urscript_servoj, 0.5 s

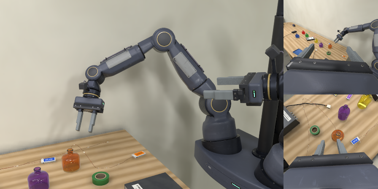R joints 23 30 -4 77 24 55 90, 578 -358 148, 41 44 -80, 75 -66 2, 40. L joints -8 -18 -12 117 62 57 86, 383 133 416, 51 -84 -16, -85 -53 4, 110. Torso joints 509. Base. Camera 941 718 654, -47 -82 -31, -87 50 0
servoj([0.3981, 0.5323, -0.0652, 1.3486, 0.4238, 0.9678, 1.5686]) # right
rq_move(162) # right
servoj([-0.1345, -0.3058, -0.2067, 2.0432, 1.0743, 0.9951, 1.4991]) # left
rq_move(0) # left
set_torso([0.509])
set_base([0.000, 0.000, 0.0000])

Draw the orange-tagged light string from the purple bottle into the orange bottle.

servoj([0.3683, 0.4804, -0.0599, 1.4685, 0.4280, 0.8931, 1.5712]) # right
